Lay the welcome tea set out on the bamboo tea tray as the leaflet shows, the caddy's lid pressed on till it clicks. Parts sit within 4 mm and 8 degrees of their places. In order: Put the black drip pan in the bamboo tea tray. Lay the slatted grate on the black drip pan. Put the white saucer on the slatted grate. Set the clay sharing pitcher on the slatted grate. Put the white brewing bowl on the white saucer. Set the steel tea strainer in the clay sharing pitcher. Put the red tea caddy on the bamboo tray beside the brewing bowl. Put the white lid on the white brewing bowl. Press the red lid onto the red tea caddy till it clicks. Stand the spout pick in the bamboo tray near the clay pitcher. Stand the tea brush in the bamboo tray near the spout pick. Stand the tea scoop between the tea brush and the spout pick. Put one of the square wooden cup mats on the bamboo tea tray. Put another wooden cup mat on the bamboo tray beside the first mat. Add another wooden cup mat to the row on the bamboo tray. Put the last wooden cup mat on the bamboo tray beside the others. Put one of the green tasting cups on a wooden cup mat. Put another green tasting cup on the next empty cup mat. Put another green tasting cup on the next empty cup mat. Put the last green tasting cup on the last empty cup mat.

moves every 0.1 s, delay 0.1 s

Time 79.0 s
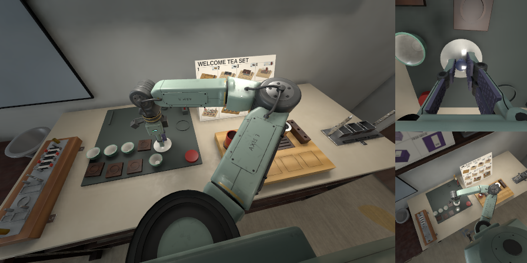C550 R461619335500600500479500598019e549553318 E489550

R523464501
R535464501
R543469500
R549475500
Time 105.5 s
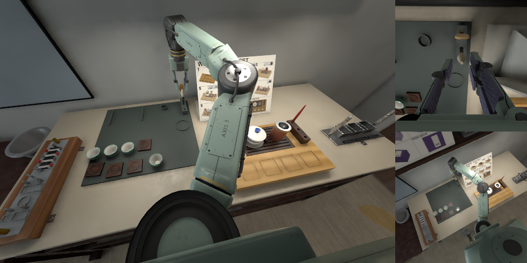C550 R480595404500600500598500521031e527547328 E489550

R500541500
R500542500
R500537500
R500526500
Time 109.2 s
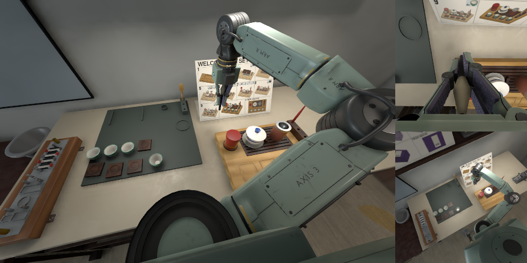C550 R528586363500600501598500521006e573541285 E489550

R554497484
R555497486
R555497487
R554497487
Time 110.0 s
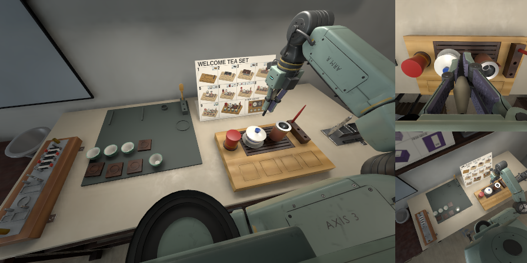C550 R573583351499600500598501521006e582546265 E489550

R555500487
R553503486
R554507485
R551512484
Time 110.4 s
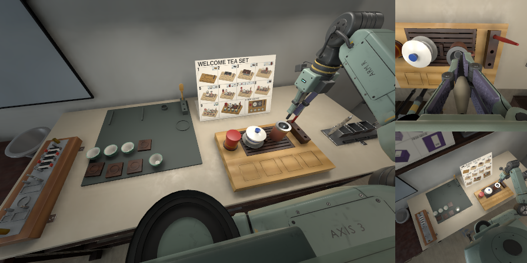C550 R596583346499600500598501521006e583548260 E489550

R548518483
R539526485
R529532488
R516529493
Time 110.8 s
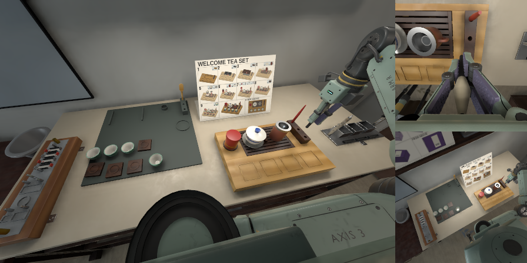C550 R615590340499600500598501521006e585552258 E489550

R506522497
R501512499
hold
hold
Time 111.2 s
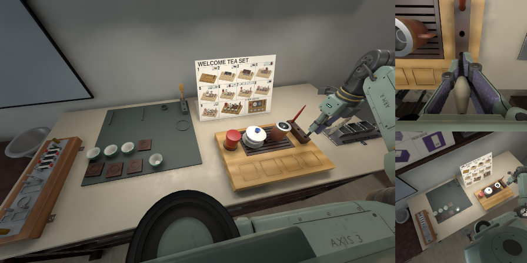C550 R619600338500600500598500521006e587557255 E489550

hold
R500501501
R500503501
R500506501
R500506500
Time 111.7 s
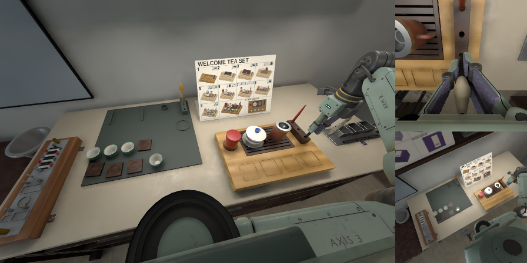C550 R620600338500600500598500521006e587557256 E489550

R500506500
R500506500
R500507500
R500506500
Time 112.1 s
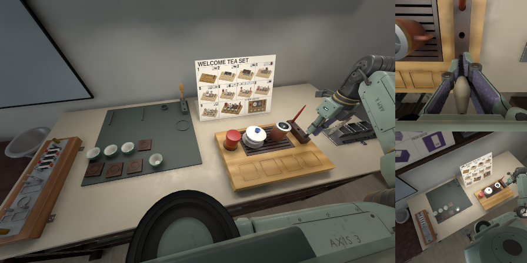C550 R619603338500600500598500521006e587559255 E489550

R500506500
R500506500
R500506500
R500506500
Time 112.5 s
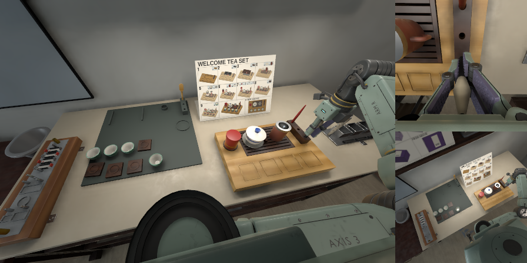C550 R619605338500600500598500521006e587560255 E489550

R500506500
R500506500
R500506500
R500506500
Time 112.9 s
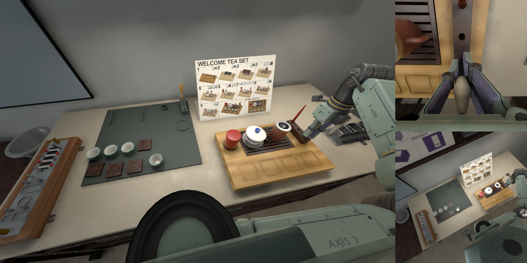C550 R619608338500600500598500521006e587561255 E489550

R500504500
hold
R500500500
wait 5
R500500500500500500527
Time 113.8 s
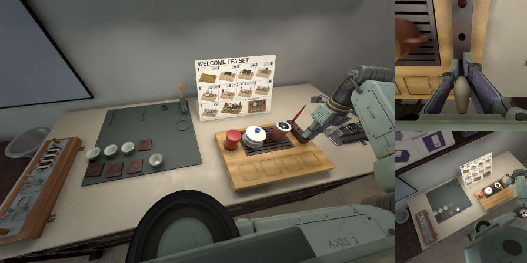C550 R619609338500600500598500521006e588562254 E489550

hold
hold
hold
hold
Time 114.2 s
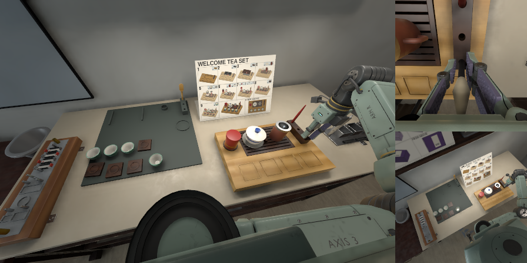C550 R619609338500600500598500521022e588562254 E489550

hold
R500496500
R500486500
R500472500
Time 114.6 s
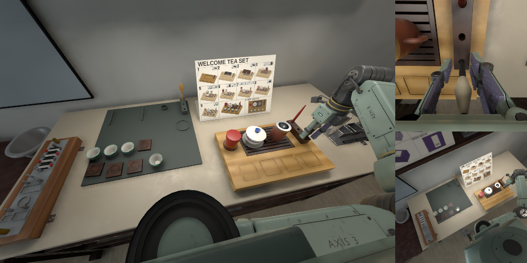C550 R619609338500600500598500521033e588562254 E489550

R500459500
R500451500
R499449501
R493453503500499500500
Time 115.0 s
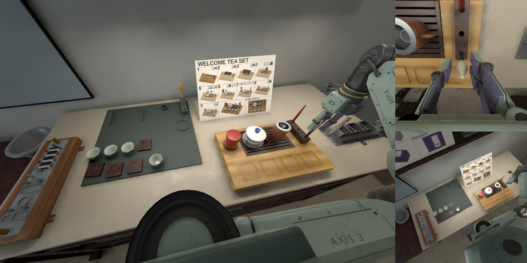C550 R619594338500600501598500521033e586554257 E489550

R480465509500496500500
R465478515499493500490
R454490519499491500500
R448497519500489500500
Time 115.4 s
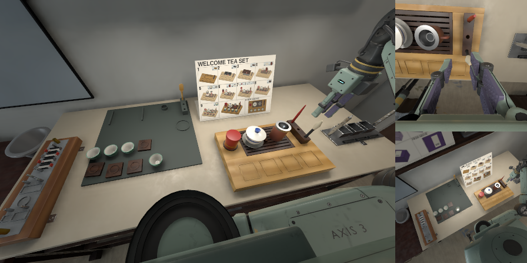C550 R612578341500600501597500526032e583546261 E489550

R445501516500487500500
R444502514500486501500
R444503512500486501500
R444503511500485501500
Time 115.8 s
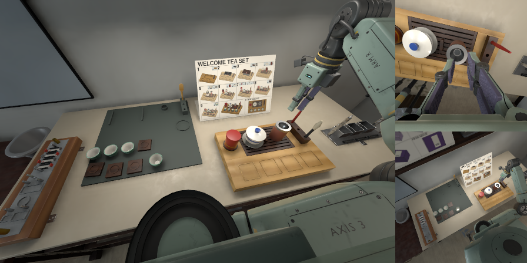C550 R590578348501600500591499542023e582545262 E489550

R443503510500484501500
R444503509500484501500
R444503509500484501500
R443503509500483501500
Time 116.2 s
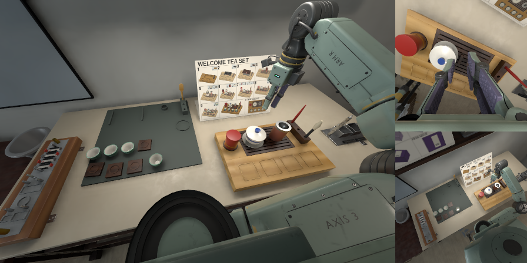C550 R567579352500600500579499561023e581545267 E489550

R444503509500483501500
R444503511500483500500
R445503512500482500500
R445503514500482501500
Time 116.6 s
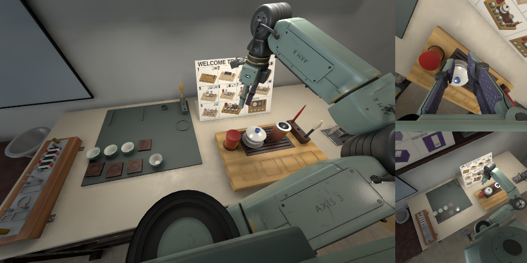C550 R544580356500600500562500578023e578545276 E489550

R445503516500482501500
R445503520500482501500
R448503523500483500500
R450503526500483500500
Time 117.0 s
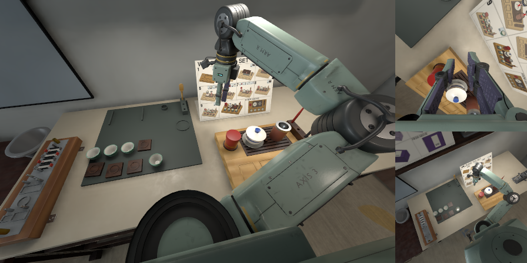C550 R521582362500600500540500592023e571544291 E489550

R453502530500483500500
R455503534500484501500
R457503539501484501500
R461504542501485500500
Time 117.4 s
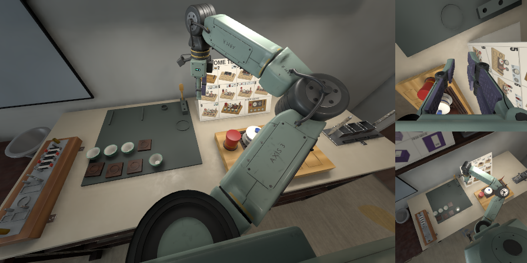C550 R501583374500600499517501598023e557545308 E489550

R465503546501485500500
R470503549501486500500
R474503552501487500500
R479504551501488500500
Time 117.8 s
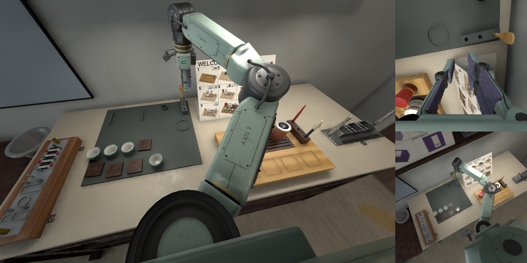C550 R486584392500600499496501600023e538547323 E489550

R483507549502490500500
R489510541502492500500
R494513528
R498512516501498500500
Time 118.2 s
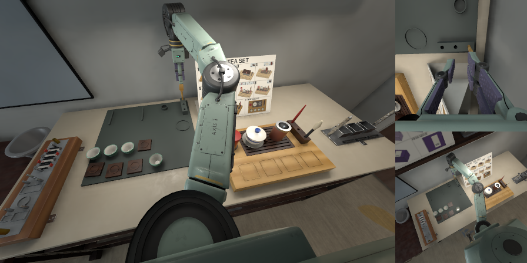C550 R478586411500600499481501598023e514549332 E489550

R501507507
R501502503
hold
hold
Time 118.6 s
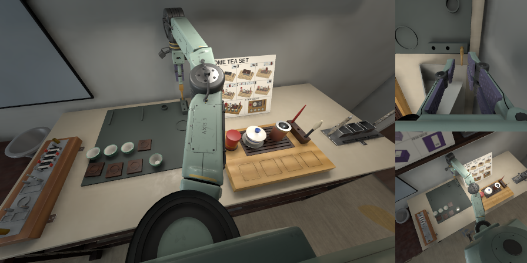C550 R477590415500600499480501598023e508551333 E489550

R501508500501500500500
R501517499
R502527499
R501531500
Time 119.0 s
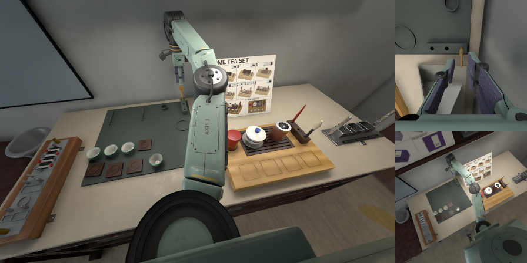C550 R478593415500600500480500598023e511553333 E489550

R500532500
R500528500
R500521500
R500515500
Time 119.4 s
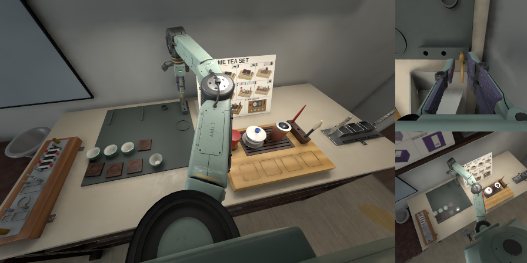C550 R478605415500600500480500598023e516559334 E489550

R500509500
R500503500
hold
R500499500500500500477
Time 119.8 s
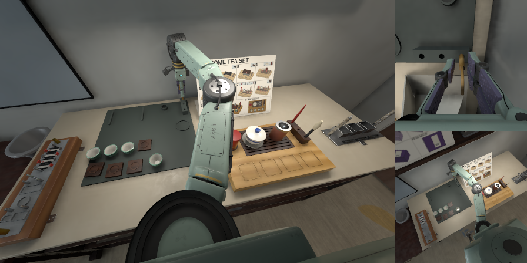C550 R478609415500600500480500598023e517561334 E489550

hold
hold
hold
hold
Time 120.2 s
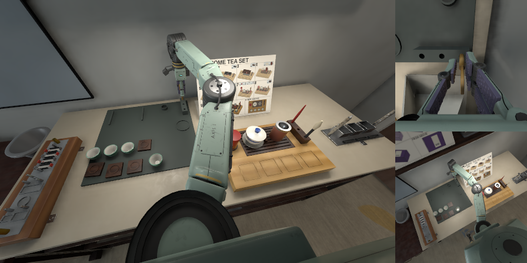C550 R478609415500600500480500598012e517561334 E489550

hold
hold
hold
hold
